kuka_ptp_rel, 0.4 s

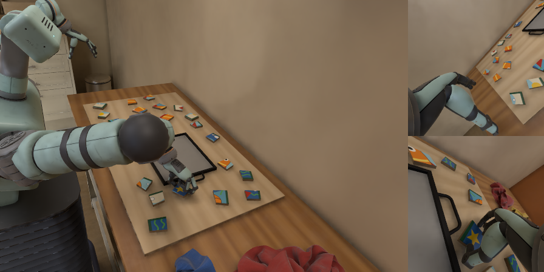R joints 129 72 -120 128 104 -102 173, 489 -276 22, 0 0 -100, 49 -87 0, 27, tips 13 12 91, 13 66 92, 5 37 55. L joints -34 85 95 123 140 -113 63, 345 428 240, 0 0 -100, -100 0 0, 81, tips 13 10 103, 18 -89 104, 3 -89 105. Torso joints 125. Base. Camera 194 -817 627, 46 70 -54, 86 -49 10

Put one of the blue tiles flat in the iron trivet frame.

R: PTP_REL {A1 1.80, A2 1.47, A3 1.29, A4 1.38, A5 0.41, A6 -0.53, A7 -3.85}
R: GRIP(11.9)
R: SET_middle({middle_x 0.4, middle_y 0.5, middle_z -1.5})
